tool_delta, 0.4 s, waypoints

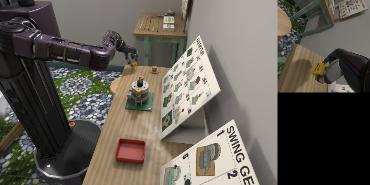R -26 525 927, 37 86 -34, 67 0 74, 22, tips 12 14 104, 12 61 105, 5 37 55, -8 35 50, -18 34 45. Base. Camera 578, 0 63 78, 100 0 0

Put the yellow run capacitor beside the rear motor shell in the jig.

R460417479489501481483t501510498i501490498m500499500r499500500l500500499 B500500500
